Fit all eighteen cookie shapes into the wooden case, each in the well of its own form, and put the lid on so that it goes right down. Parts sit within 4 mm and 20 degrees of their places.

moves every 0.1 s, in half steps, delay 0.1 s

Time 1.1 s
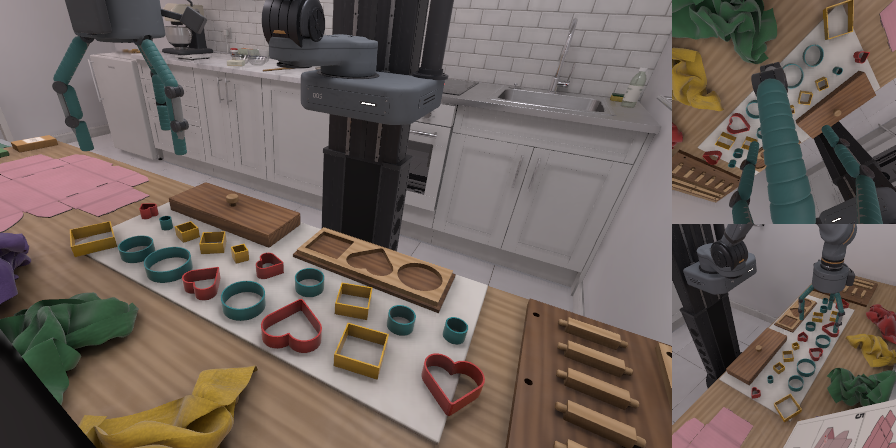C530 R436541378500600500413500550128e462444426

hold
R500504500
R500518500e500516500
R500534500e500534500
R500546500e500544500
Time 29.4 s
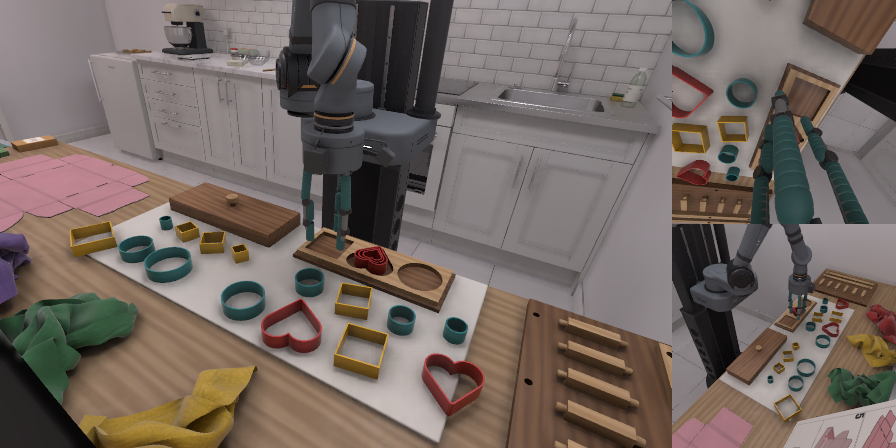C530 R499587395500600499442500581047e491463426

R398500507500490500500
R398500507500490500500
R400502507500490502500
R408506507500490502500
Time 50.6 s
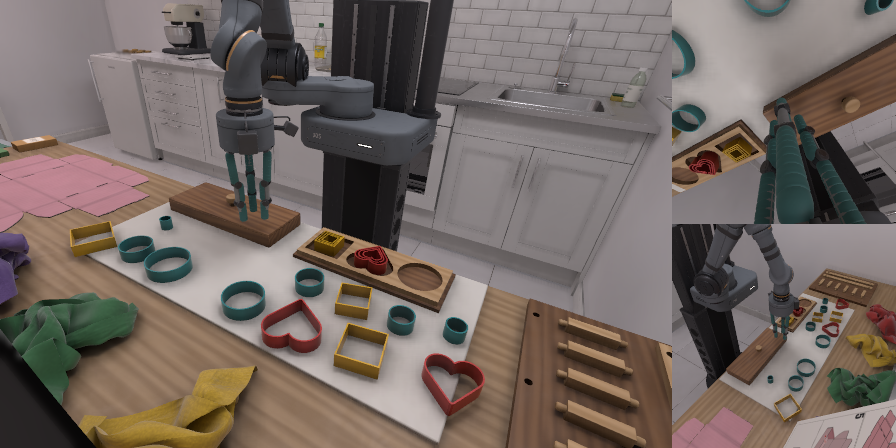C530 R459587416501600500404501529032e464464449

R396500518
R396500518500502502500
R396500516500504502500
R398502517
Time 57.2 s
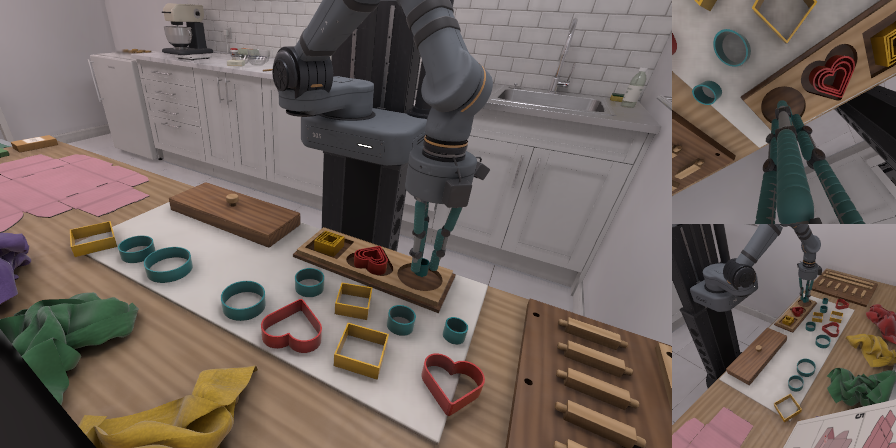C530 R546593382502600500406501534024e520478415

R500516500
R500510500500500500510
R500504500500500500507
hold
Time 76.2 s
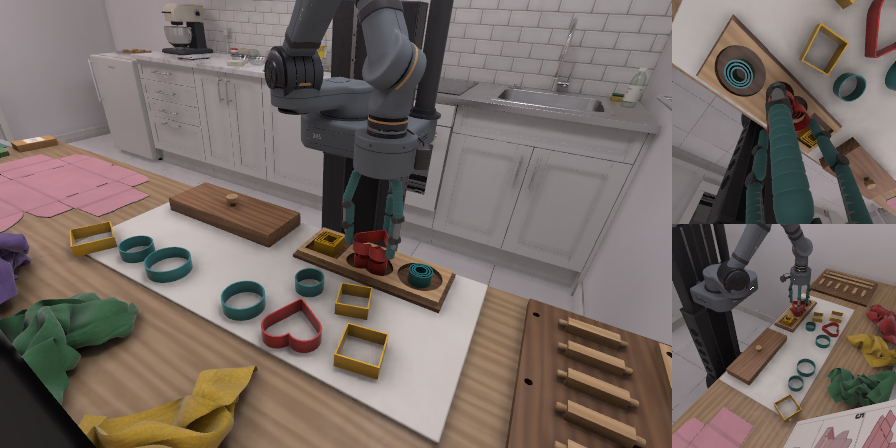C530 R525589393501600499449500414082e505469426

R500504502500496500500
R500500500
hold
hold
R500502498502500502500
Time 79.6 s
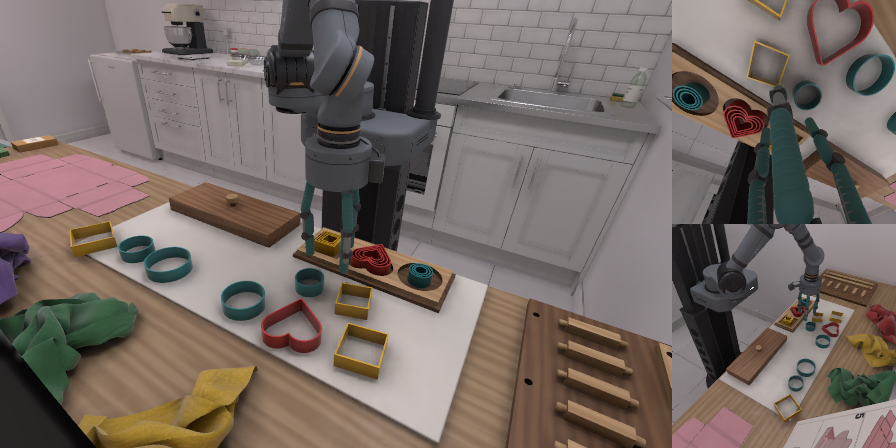C530 R502589381501600500432501426064e491472419

R466522482500520500500
R486516492
hold
R500500500498500502500
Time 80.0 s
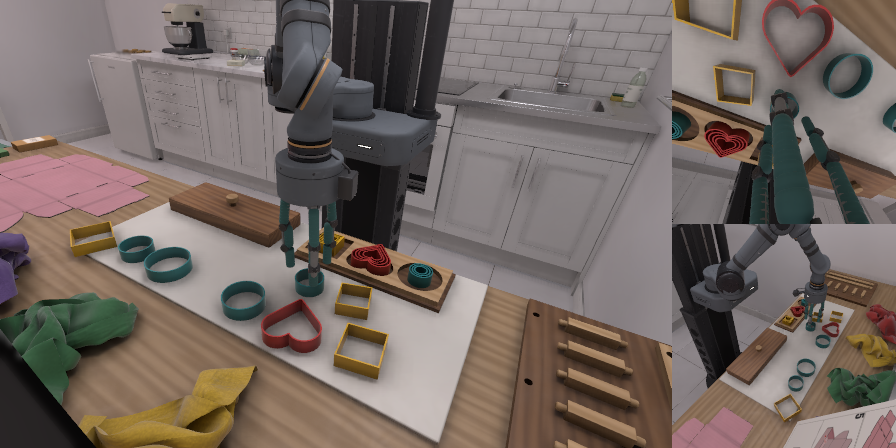C530 R496592377501600500424501435060e488475416

hold
hold
R500508500
R500516500
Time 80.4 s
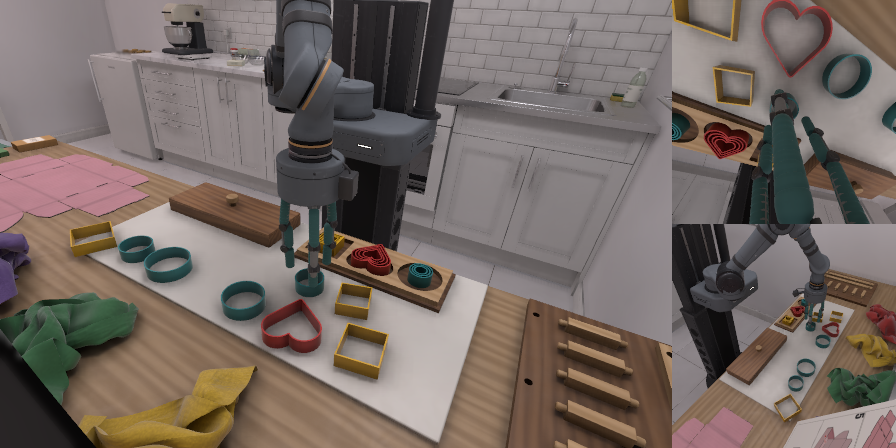C530 R496593377501600500424500435060e488475416

R500522500
R500524500
R500520500
R500510500
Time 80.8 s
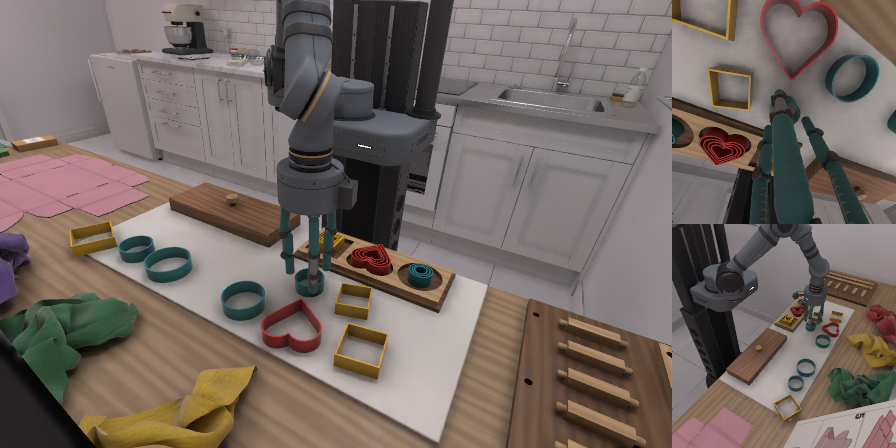C530 R496597377500600500424500435060e489478414

R500504500
hold
hold
R500500500500500500488
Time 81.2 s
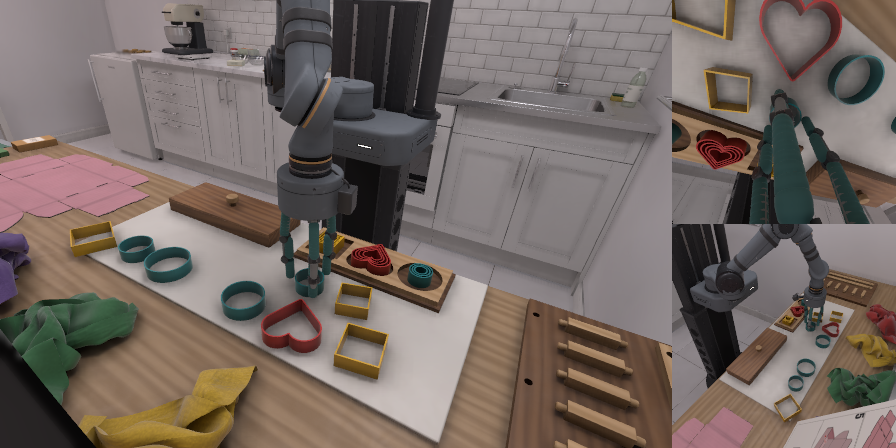C530 R496598377501600500424500435060e489478413

hold
hold
hold
hold
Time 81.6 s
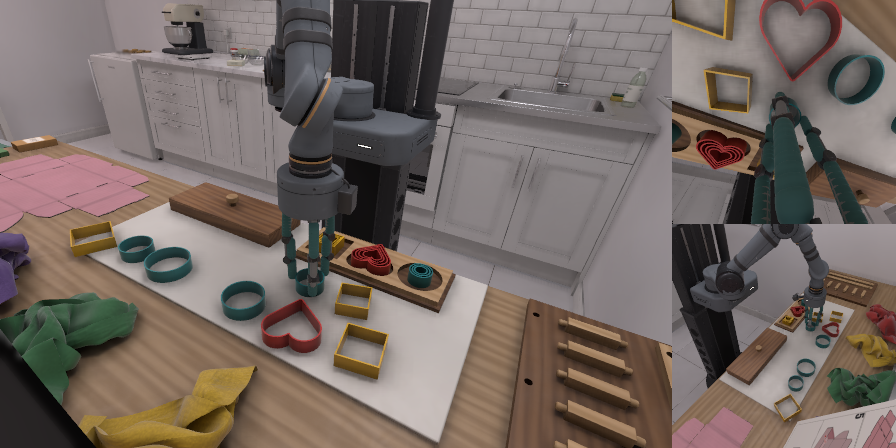C530 R496598377501600500424500435051e489478413

R500500500500500500495
R500496500
R500476500
R504454500
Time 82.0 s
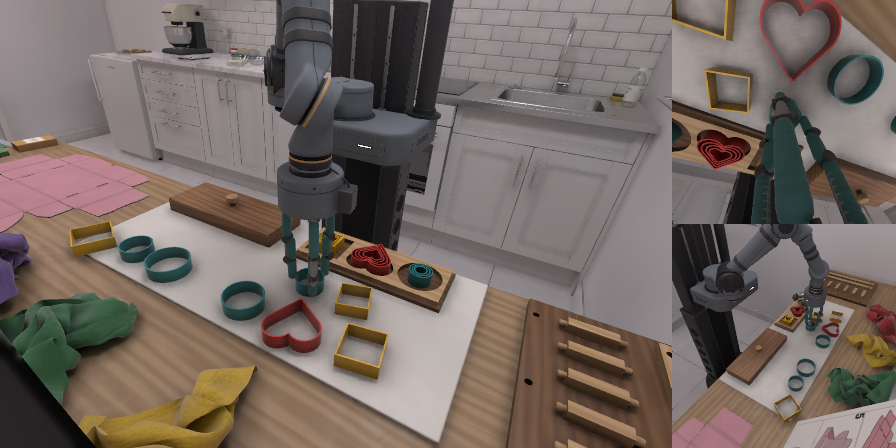C530 R496596377501600500424500435051e489477415

R528442502
R554442507
R578460509
R592480509
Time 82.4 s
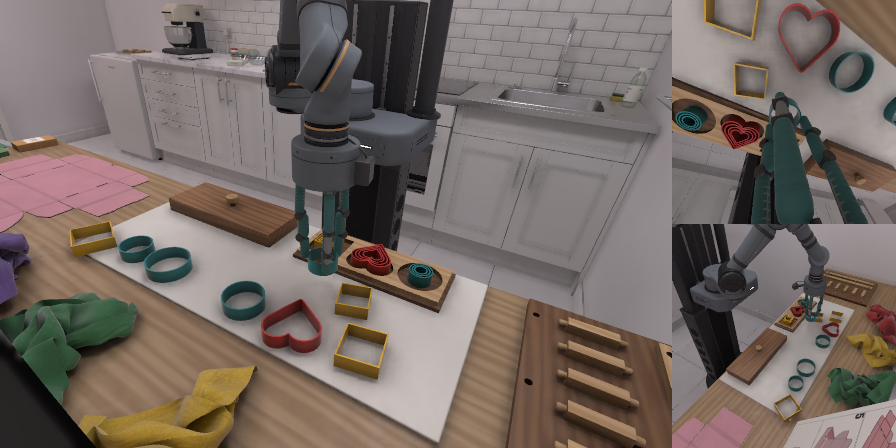C530 R506585378500600499424500435051e494471420

R600494509
R600500509
R600502511500502498500
R598502511
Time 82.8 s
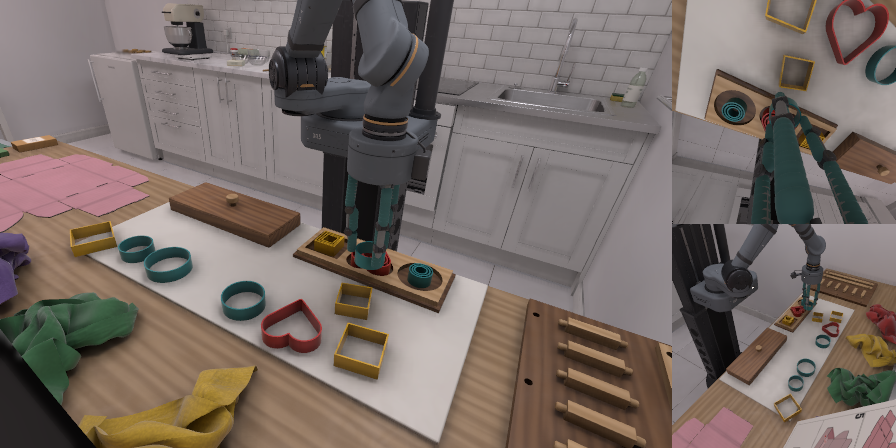C530 R527584381500600500424500435051e507471419

R590504509
R580510507
R560518505
R536522505
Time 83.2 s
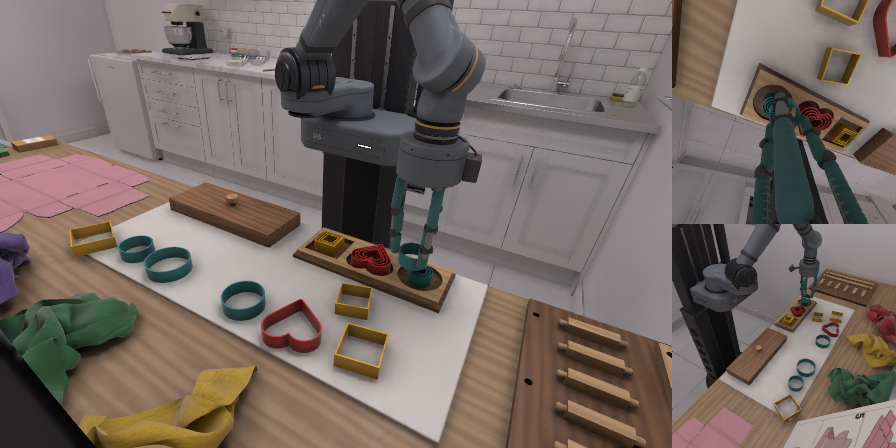C530 R544587382500600500424500435051e518473417

R516516502
hold
hold
hold
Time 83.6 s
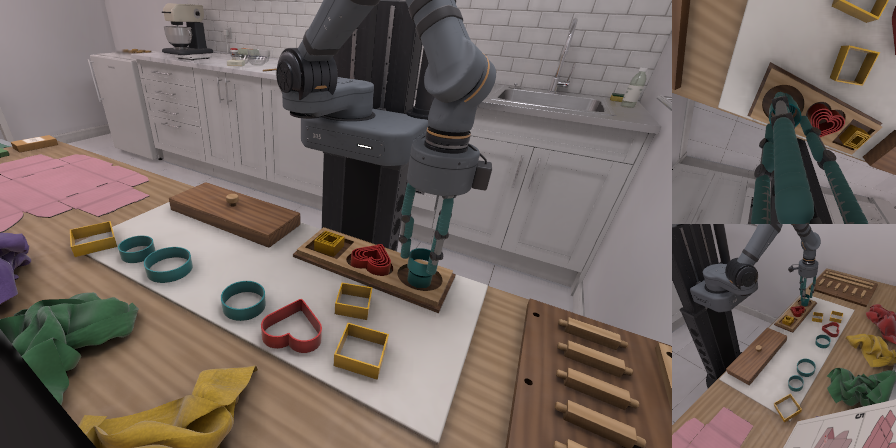C530 R546589382501600500424501435051e519474417

R500504498
R500510498e498514498
R500518498e502516494
R498524502e504512494
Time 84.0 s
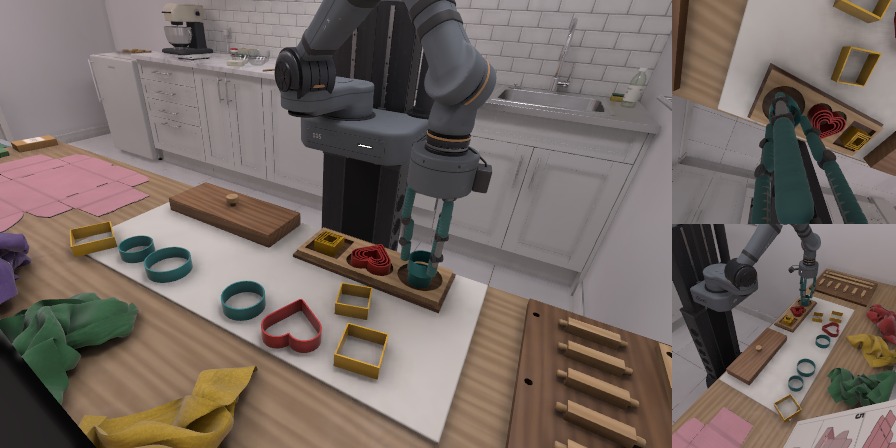C530 R547591382501600500424501435051e519476416

R500528502
R500524500
R500516500
R500510500500500500510
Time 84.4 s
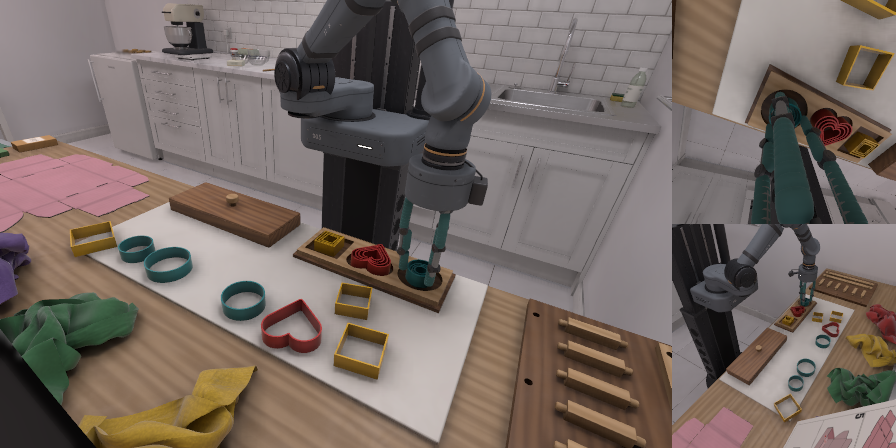C530 R546596382501600500424501435051e521479414

R500504500500500500507
hold
hold
hold
hold
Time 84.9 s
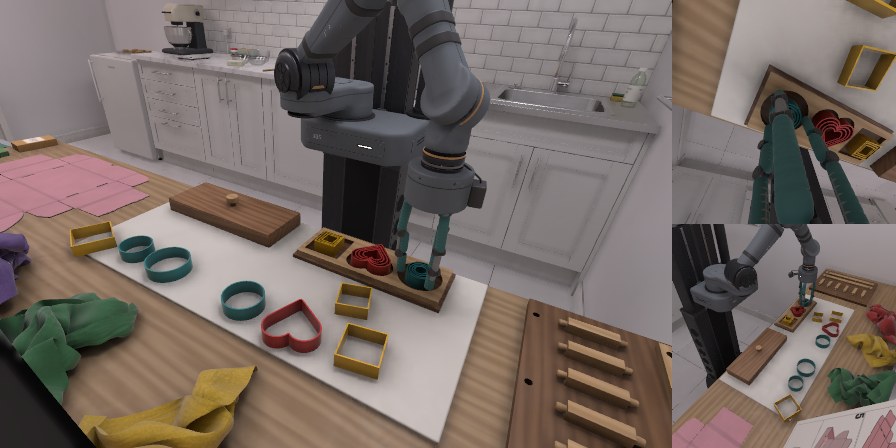C530 R546596382501600500424501435058e521479414

R500474500
R494450498
R466452484500502500500
R434472467502506500516
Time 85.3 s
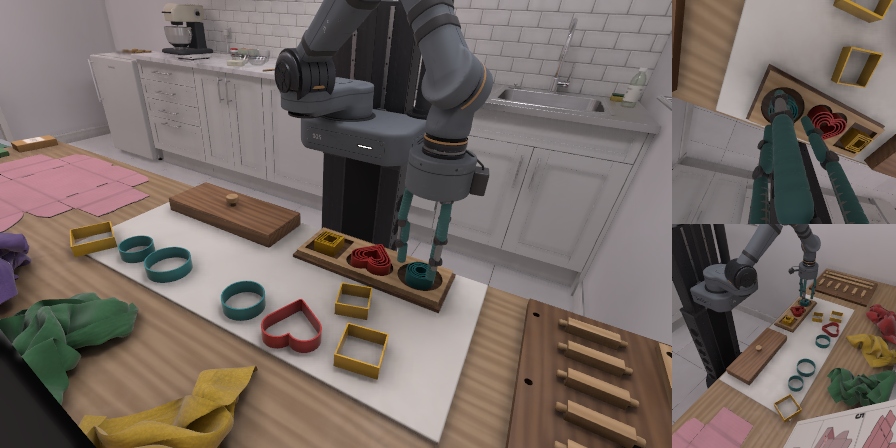C530 R544589381501600499423500436058e517475416

R415488455502508500500
R409498451500510500500
R413506455500510500500
R421514459500510502500
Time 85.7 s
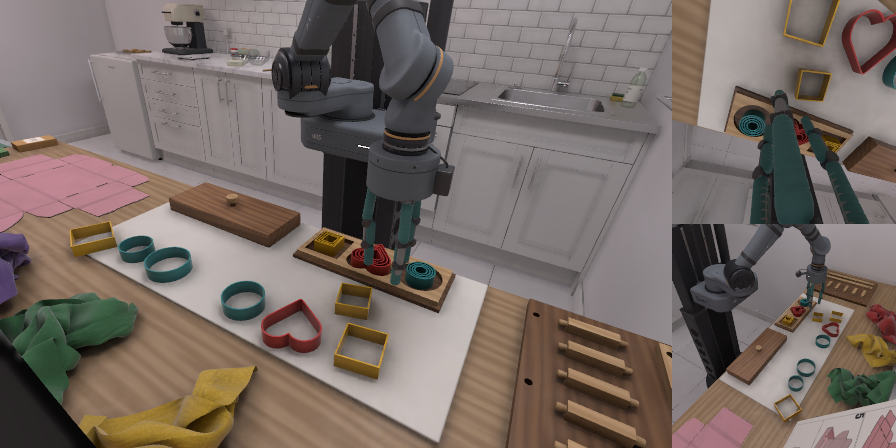C530 R525587371502600500419502441058e506476412

R444524471498510502500
R468530484498508502500
R488520494
R496508498
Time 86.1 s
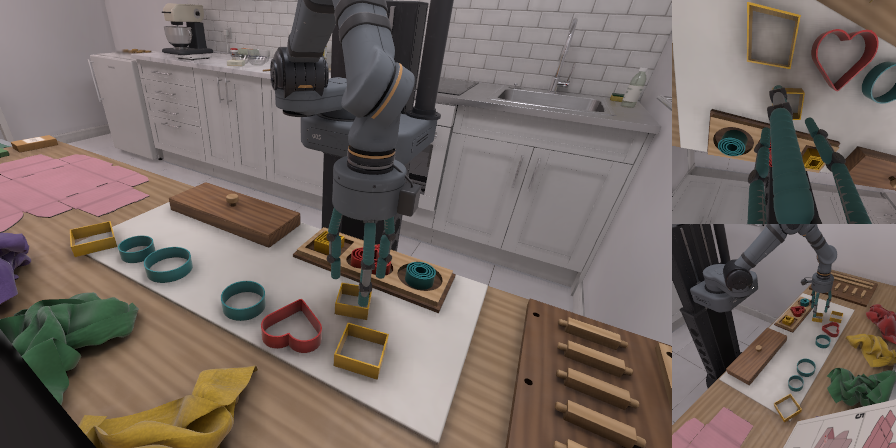C530 R517593367501600500416501446074e502479409

hold
hold
R500506500
R500516500
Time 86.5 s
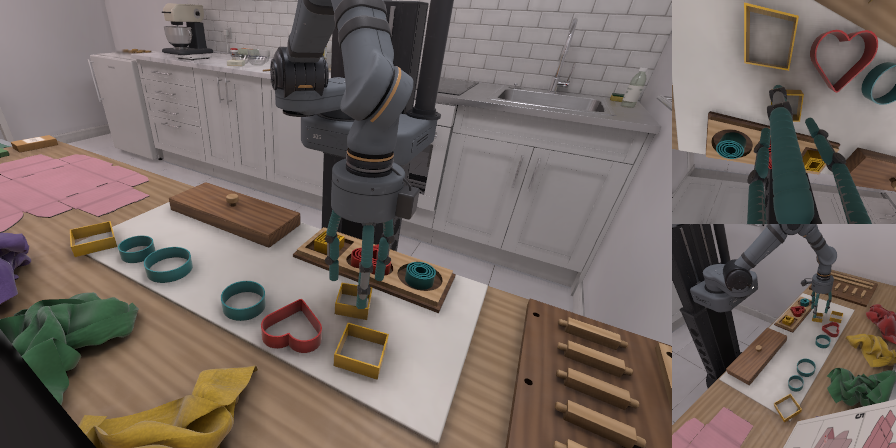C530 R516593367501600500416500446074e502479408

R500524500
R500526500
R500518500
R500510500
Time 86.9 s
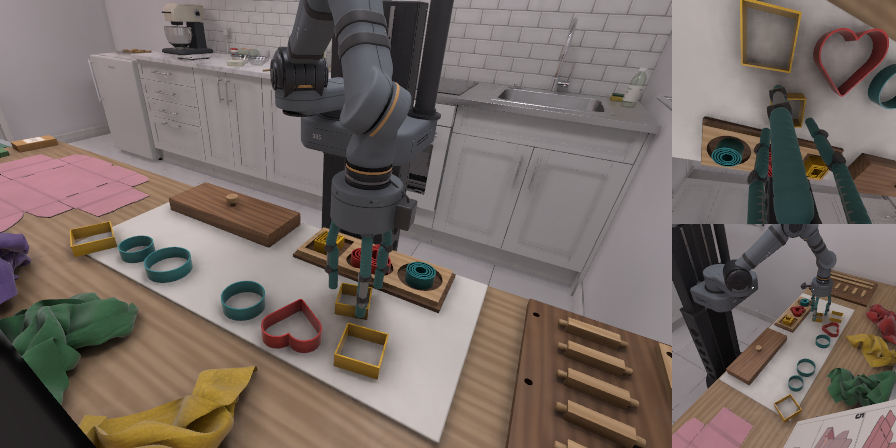C530 R516598367500600500416500446074e503482406

hold
hold
R502500500500500500487
hold
hold
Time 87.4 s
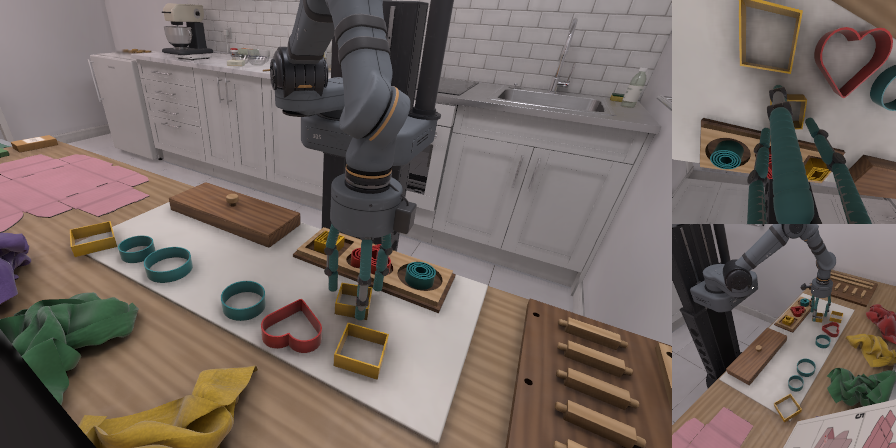C530 R516598367500600500416500446072e503482406

hold
hold
hold
R500496500500500500495
R498476500
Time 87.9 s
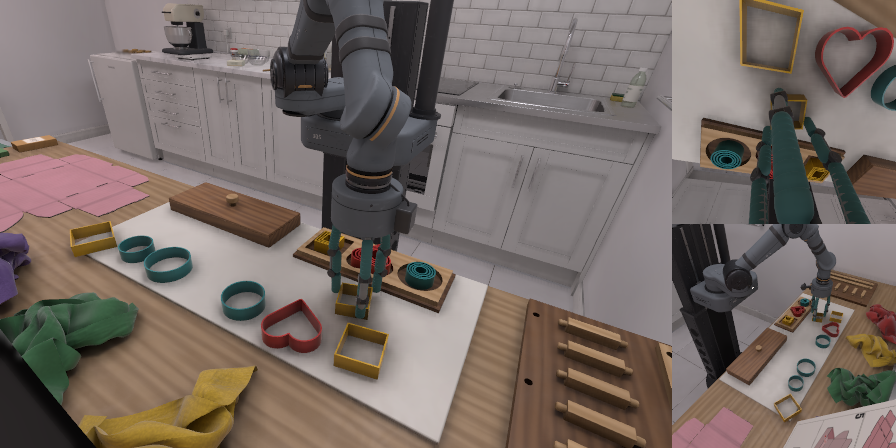C530 R517598367500600500416500446065e503482406

R498454504500502500500
R492444528500506500500
R485446556502510500500
R479462580502516500500
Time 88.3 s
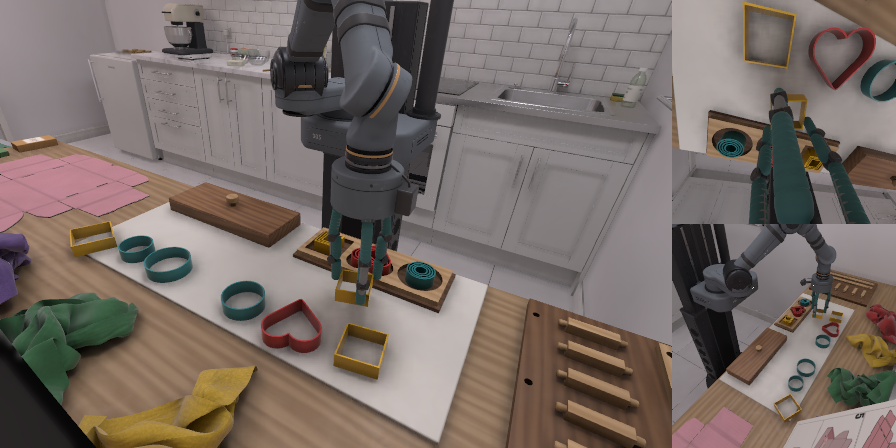C530 R515589371501600499415500448064e500474415

R475480592502518500500
R475494596502518500500
R475500598502518500500
R477504592502520500500
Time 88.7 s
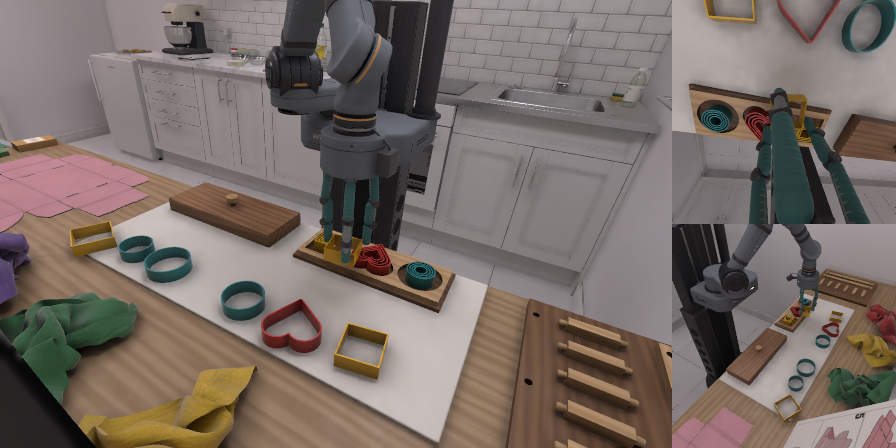C530 R510585390501600499409500460064e495466429

R479508580502518498500
R483516558504516498500
R489522536504514500500
R496516518
